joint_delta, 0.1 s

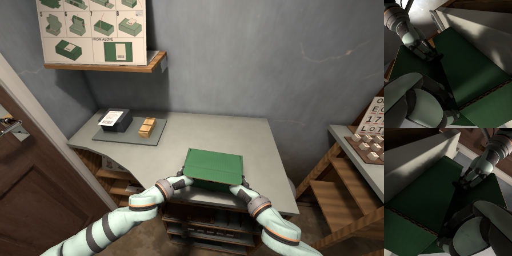R joints 11 32 -36 123 -12 -31 -21, 473 -96 883, 96 -11 -24, 15 98 15, 0, tips 12 33 103, 17 45 103, 4 44 103. L joints 15 34 -38 119 -4 -25 -27, 484 79 883, 97 -1 -23, -3 99 -15, 0, tips 12 -32 103, 18 -44 103, 4 -44 102. Torso joints 235. Base. Head 8 34. Camera 150 12 1368, 74 11 -66, 14 -99 -2

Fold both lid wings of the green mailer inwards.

R500502499500501500500500t502515494i500492497m500500499 L501501499499501499500500t501485494i499507497m500500500 B500500500
